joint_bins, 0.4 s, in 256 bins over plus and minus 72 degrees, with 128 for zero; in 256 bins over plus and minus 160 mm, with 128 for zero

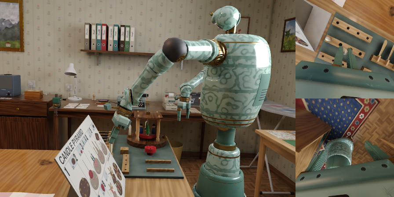R joints 75 36 -114 100 -132 71 -126, 370 -173 85, 0 1 -100, 0 -100 -1, 110. L joints 60 95 -103 99 62 -45 99, 270 629 129, 22 33 -92, 82 -57 0, 12. Torso joints 455. Base. Camera -486 1351 483, 61 -78 -15, -78 -62 5

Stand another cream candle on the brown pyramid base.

128 128 128 128 128 128 128 255 130 142 137 157 133 129 78 0 128 128 128 128
